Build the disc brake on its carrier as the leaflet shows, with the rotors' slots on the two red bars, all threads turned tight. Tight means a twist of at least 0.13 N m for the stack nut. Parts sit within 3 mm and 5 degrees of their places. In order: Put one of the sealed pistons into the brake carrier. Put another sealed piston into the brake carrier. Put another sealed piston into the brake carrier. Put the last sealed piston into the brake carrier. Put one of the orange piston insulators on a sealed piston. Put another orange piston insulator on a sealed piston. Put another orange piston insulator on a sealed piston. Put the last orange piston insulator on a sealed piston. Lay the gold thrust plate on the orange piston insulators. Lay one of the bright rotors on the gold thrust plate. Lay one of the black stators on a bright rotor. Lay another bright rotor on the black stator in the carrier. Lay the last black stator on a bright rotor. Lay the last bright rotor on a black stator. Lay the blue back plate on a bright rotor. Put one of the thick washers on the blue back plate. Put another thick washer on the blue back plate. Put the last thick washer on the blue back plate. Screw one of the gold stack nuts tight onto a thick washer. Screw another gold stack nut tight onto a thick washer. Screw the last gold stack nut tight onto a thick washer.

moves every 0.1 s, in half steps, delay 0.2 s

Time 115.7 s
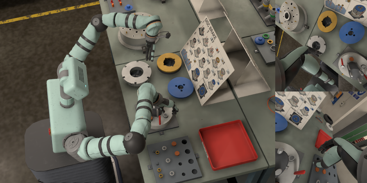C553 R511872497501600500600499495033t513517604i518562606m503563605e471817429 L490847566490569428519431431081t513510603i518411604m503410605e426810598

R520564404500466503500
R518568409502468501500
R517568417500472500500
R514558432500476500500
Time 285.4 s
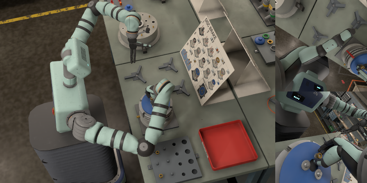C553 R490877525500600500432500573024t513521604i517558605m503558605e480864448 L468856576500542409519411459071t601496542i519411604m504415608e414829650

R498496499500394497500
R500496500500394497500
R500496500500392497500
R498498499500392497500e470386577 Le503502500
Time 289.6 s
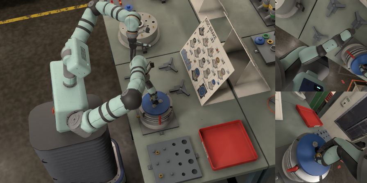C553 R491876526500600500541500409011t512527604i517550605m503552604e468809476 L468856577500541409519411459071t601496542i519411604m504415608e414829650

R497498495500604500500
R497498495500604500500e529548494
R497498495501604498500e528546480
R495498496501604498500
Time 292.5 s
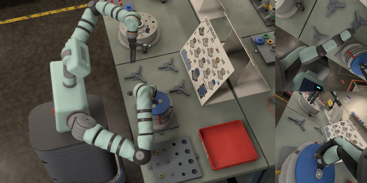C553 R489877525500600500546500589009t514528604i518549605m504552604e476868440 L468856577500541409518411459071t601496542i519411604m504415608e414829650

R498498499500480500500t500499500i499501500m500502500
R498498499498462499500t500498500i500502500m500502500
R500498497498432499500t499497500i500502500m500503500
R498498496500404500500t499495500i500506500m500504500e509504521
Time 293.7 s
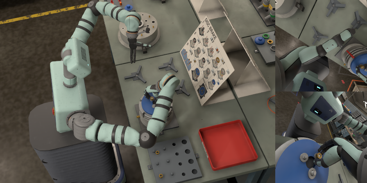C553 R490877525500600501407499538025t513520604i518559605m504558605e482856455 L468856576500542409519411459071t601496542i519411604m504415608e414829650

R499498502498392499500
R499498502500392497500e469388579 Le503502500
R498496499498392496500
R500494497498392496500
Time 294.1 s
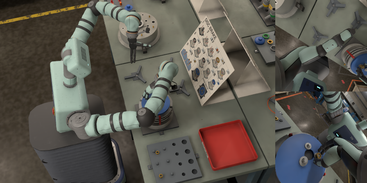C553 R490877525499600501409499458025t513520604i518559605m504558605e481836470 L468856577500541409519411459071t601496542i519411604m504415608e414829650

R500496497500390497500
R500498497500390497500
R500498497500390497500
R498498499500390497500
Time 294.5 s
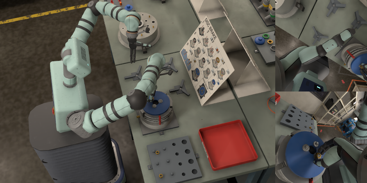C553 R490877525499600501469500405025t513520604i518559605m504558605e473818481 L468856577500541409519411459071t601496542i519411604m504415608e414829650

R497498500498392499500
R497498500500394500500
R497496497500394500500
R497496497501394498500e499504422
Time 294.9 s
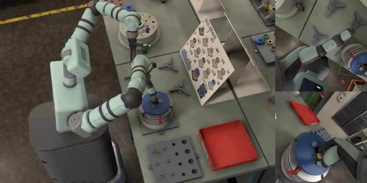C553 R491877526500600500550500413025t513520604i518559605m504558605e469810478 L468856577500541409519411459071t601496542i519411604m504415608e414829650

R496496499501392498500
R497498497500398500500
R497498497502416501500
R497496497502440501500
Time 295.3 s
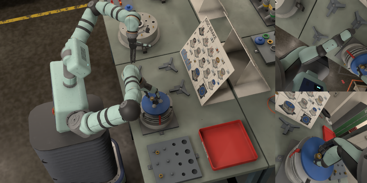C553 R490877526501600499598499478025t513520604i518559605m504558605e467809462 L468856577500541409519411459071t601496542i519411604m504415608e414829650

R500498497502468501500
hold
hold
R497496500
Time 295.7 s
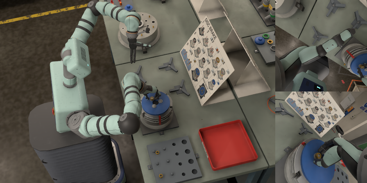C553 R490877526500600500599500516025t513520604i518559605m504558605e466814449 L468856576500541409519411459071t601496542i519411604m504415608e414829650

hold
hold
R498498499500502500500i500499500
R498498499500514500500t500505500i500495500m500496500
R498496499500524500500
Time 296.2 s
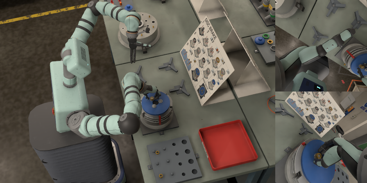C553 R490877526500600500599500516025t513520604i518559605m504558605e466814449 L468856576500541409519411459071t601496542i519411604m504415608e414829650

R498496499500520500500i500495500m500496500
R498498499500512500500t500504500i500495500m500496500
R497498497500508500500t500504500m500496500
R497496497500510500500t500503499i500498499m499500500
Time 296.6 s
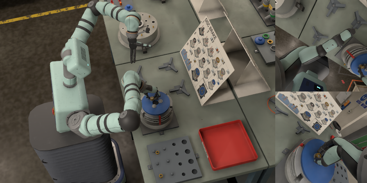C553 R490877526500600500600500503016t513525604i518554605m504554605e467813452 L468856577500541409519411459071t601496542i519411604m504415608e414829650

R498496499501526498500t501506498i500496498m500499499
R498498499500548500500t501510496i500493497m500498498
R500498497500576500500t501510497
R501496498498600499500m500497499
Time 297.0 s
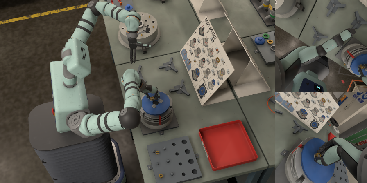C553 R490877526500600500600500495013t513526604i518552605m503552605e467811456 L468856576500541409519411459071t601496542i519411604m504415608e414829650

R500496497498610499500t501511497i499493498
R500498497500612500500m500496499
R500498494500612500500
R498496493500610500500t501511497i499493498
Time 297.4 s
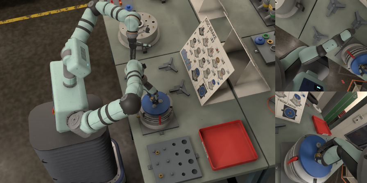C553 R490877526500600500570500429011t513528604i518550604m503552604e468809472 L468856577500541409519411459071t601496542i519411604m504415608e414829650

R497498495500610500500t501512496
R497498497500610500500e526544512
R495498496500610500500
R497498495500610500500e527546478
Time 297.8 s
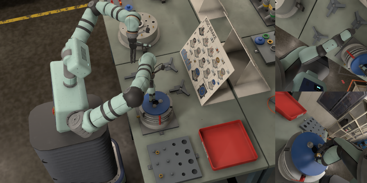C553 R491877525500600500491500400010t513528604i518550605m503551604e471813482 L468856577500541409519411459071t601496542i519411604m504415608e414829650

R495498496500610500500
R494498498500610500500
R495498496500610500500
R494498498500612500500
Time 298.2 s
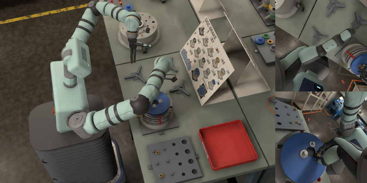C553 R490877525500600500419500441010t513528604i518550605m503552605e477824476 L468856577500541409519411459071t601496542i519411604m504415608e414829650

R494498498500614500500
R496498499501614498500
R496498499503612500500
R496498499502612501500
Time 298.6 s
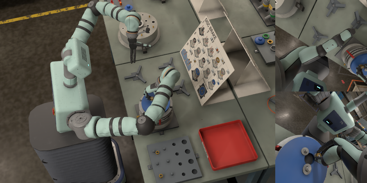C553 R490877525501600499402501522010t513528604i518550605m503552604e481839459 L468856576500541409519411459071t601496542i519411604m504415608e414829650

R497498500502612501500
R497498503501614498500m501495498
R499498502501614498500
R499498502503604500500
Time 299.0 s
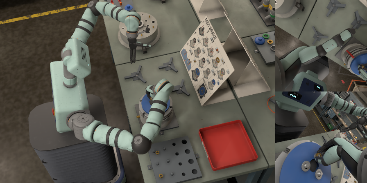C553 R489877525500600499453501588010t512528604i518550605m503552605e475845440 L468856576500541409519411459071t601496542i519411604m504415608e414829650

R499498502503570500500
R496500505500532497500e503508503
R491500511494510495500e533584529
R497498500498514499500e540648540
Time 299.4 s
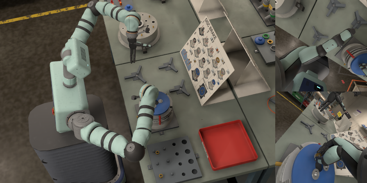C553 R489877525500600500524500597010t513528604i518550605m504552605e469842431 L468856576500541409518411459071t601496542i519411604m504415608e414829650

R505496494504522501500i500497499m500496499e520612526
R503498497502522501500e507548517
R501498498498518499500i499495498e507536522
R503498497500512500500t499511496e507540525
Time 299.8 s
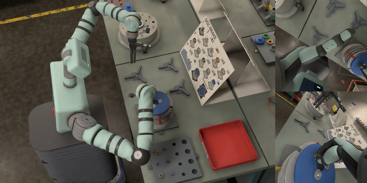C553 R489877526500600500536500593009t514528604i518548605m504552605e475862437 L468856577500541409519411459071t601496542i519411604m504415608e414829650

R503498497500506500500
hold
hold
R500498497498498499500t498509497
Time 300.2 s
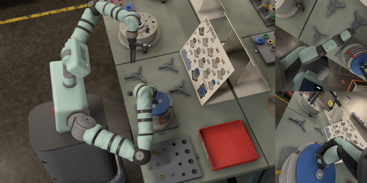C553 R489877526500600501545499589009t514529604i517549605m503551605e476869440 L468856577500541409518411459071t601496542i519411604m504415608e414829650

R500498497498494499500t499504499i500498499m500498499
R501498496500482500500t500499500i500501500m500501500
R501498496500464500500t500499500i500501500
R500498497498434499500t500498500i500501500m500502500
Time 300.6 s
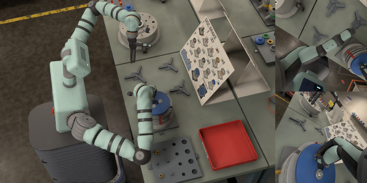C553 R489877526500600500542500591010t514528604i517549605m503552605e476869440 L468856577500541409518411459071t601496542i519411604m504415608e414829650

R500498497498406499500t499498500i500502500m500503500
R500498497500392500500t499496500i500503500m500504500e516490530
R500498497500390500500t499496500i500503500
R498498499500390500500t499498500m500502500
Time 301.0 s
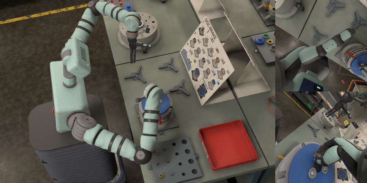C553 R490877525500600500488500599016t515525604i518553605m503555605e476869441 L468856576500541409519411459071t601496542i519411604m504415608e414829650

R498496499500392500500
R497496500498392499500t499499500i500502500m500501500
R498496499500392497500
R498496499500392500500t499498500i500502500
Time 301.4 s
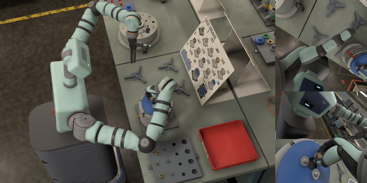C553 R490877525500600500418500558021t514523604i518556605m503557605e481861451 L468856576500542409519411459071t601496542i519411604m504415608e414829650

R500496500498392499500
R499496502500392497500
R497496500500392497500e470388577 Le504500498
R498496499500392497500
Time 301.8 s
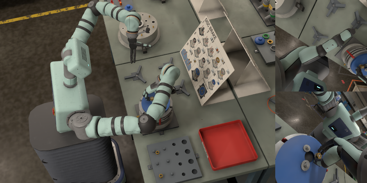C553 R490877525499600501402500479024t513521604i518558605m503558605e482842466 L468856576500541409519411459071t601496542i519411604m504415608e414829650

R498496499500392497500
R498498499498390496500
R501498498498390496500
R500498497498390499500
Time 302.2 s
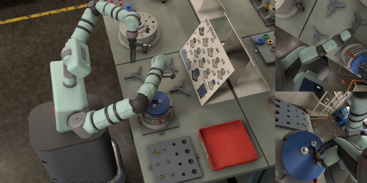C553 R490877525499600501448501414024t513521604i518558605m503558605e476822479 L468856577500541409518411459071t601496542i519411604m504415608e414829650

R498498499498392499500
R497496500501392498500
R496496499501392498500
R496496499500394500500
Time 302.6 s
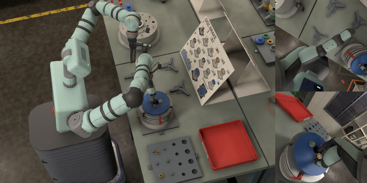C553 R491877526500600500529500404024t513521604i518558605m503558605e470812480 L468856577500541409519411459071t601496542i519411604m504415608e414829650

R496498499500394500500
R497498497500394500500
R497498497500396500500
R497496497503414500500
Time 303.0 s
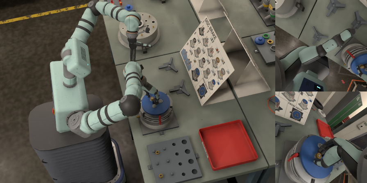C553 R490877526500600499590500457024t513521604i518558605m503558605e467808468 L468856577500541409519411459071t601496542i519411604m504415608e414829650

R497496497503438500500
R498498499502466501500
hold
hold
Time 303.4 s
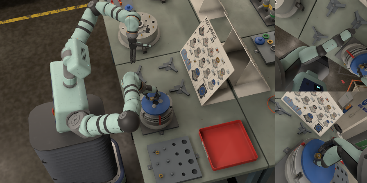C553 R490877526501600500599499514024t513521604i518558605m503558605e466812451 L468856576500541409519411459071t601496542i519411604m504415608e414829650

hold
R498496499500500500500
hold
hold
hold
